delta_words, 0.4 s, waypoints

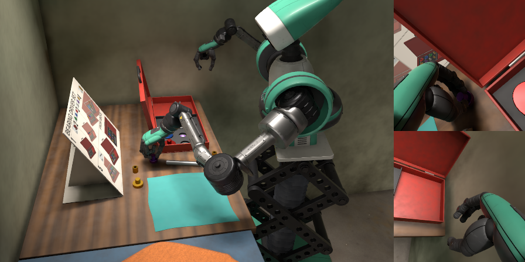R 55 606 1599, 0 100 1, -97 0 26, 36, tips 15 21 125, 24 72 126, 6 72 125, -10 40 66, -21 40 59. L -143 781 1123, 1 100 -1, 100 -1 1, 10, tips 15 -33 124, 23 -58 125, 6 -59 125, -10 -40 64, -21 -39 57. Base. Camera 810, 1 51 86, 100 -3 0

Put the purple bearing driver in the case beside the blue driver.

R right 0t500500500i500500500r500500499l500500500 L up 5 close 10t501488497i499507498m500506498r500500495l500500497 B500500500
